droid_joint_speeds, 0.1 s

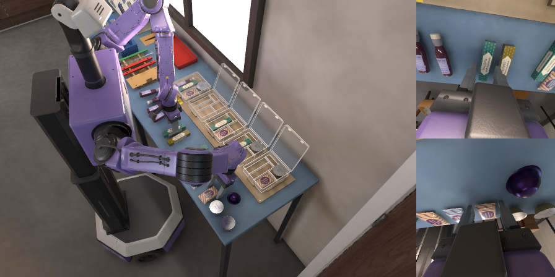R joints 120 37 26 107 -41 -75 42, 386 -284 18, -37 -14 -92, 36 -93 0, 56. L joints 131 7 43 134 -68 -42 129, 285 58 52, 0 0 -100, 26 -97 0, 40. Torso joints 740. Base. Camera 216 -845 1186, 14 56 -81, 97 -26 -1

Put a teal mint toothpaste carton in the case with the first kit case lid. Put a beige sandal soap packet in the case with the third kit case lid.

[0.00, 0.00, 0.00, 0.00, 0.00, 0.00, 0.00, 0.41, -0.04, -0.05, -0.04, -0.03, -0.08, 0.05, 0.04, 0.56, 0.000, 0.000, 0.000, 0.00]
